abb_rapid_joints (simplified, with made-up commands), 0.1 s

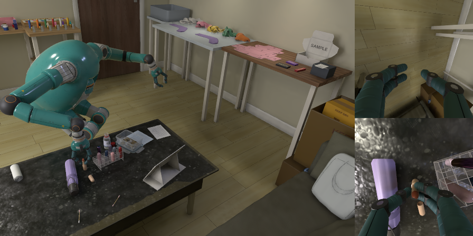R joints -19 72 33 123 72 -71 -16, 298 -488 473, 1 1 -100, 82 57 1, 4, tips 0 -12 145, 12 9 146, -12 10 146. L joints 42 73 3 120 -134 87 74, 560 414 575, 47 19 -86, 67 56 48, 27, tips 0 23 145, 12 -21 146, -12 -21 146. Torso joints 159. Base. Camera 895 -1522 1438, -9 85 -51, 99 14 6
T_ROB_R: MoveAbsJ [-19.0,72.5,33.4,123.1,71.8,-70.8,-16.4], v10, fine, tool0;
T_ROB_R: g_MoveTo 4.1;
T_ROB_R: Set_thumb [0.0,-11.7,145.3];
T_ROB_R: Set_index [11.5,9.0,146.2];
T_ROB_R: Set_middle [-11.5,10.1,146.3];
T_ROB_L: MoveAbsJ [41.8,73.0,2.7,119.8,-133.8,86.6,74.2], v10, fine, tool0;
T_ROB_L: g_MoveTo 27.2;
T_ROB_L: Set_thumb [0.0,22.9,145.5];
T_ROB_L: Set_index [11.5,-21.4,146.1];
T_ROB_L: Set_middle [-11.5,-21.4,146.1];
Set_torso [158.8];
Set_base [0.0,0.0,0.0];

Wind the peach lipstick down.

T_ROB_R: MoveAbsJ [-21.9,76.0,33.6,122.4,73.7,-67.4,-44.8], v150, fine, tool0;
T_ROB_R: g_MoveTo 0.0;
T_ROB_R: Set_thumb [0.0,-4.3,142.7];
T_ROB_R: Set_index [11.5,2.3,143.4];
T_ROB_R: Set_middle [-11.5,2.4,143.3];
T_ROB_L: g_MoveTo 27.9;
T_ROB_L: Set_thumb [0.0,23.6,144.9];
T_ROB_L: Set_index [11.5,-21.7,146.2];
T_ROB_L: Set_middle [-11.5,-21.7,146.2];
Set_base [0.1,0.0,0.0];
